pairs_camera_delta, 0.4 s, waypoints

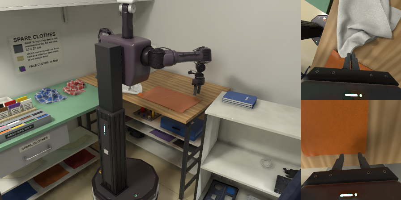R 358 -54 1930, -6 92 39, 65 -27 71, 44. L -99 -157 2082, -3 93 36, 23 -34 91, 3. Base. Camera 1661, 2 -90 -43

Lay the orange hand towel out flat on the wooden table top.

R: position x=+0 y=+0 z=+0 | L: position x=-20 y=-2 z=-28 rotation rx=+4.3 ry=+8.7 rz=+1.7 grip=-3 | base forward=+0 left=+0 turn_left=+0.0
